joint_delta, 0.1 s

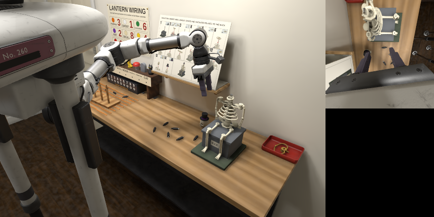R joints -11 99 79 93 77 88 16, 664 -362 1064, -2 -23 -97, -99 16 -1, 54. Torso joints 662. Base. Camera -223 -500 1482, 81 31 -50, 35 -94 -2

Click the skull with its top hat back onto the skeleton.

R368437491622546392406500 B500500500
